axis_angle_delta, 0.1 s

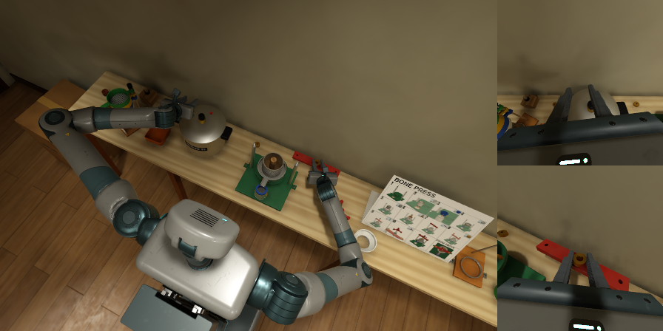R 778 -193 83, 80 34 -50, 39 -92 0, 31. L 645 425 347, 81 14 -58, 17 -99 1, 42. Base. Camera -35 -141 1411, 43 16 -89, 44 -90 5

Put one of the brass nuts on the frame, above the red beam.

right position: -0.8 -1.5 2.1; rotation: -0.02 0.02 -1.00 2.7; gripper: 2.1
left position: 0.4 -0.8 -0.8; rotation: -0.74 0.14 0.66 5.0
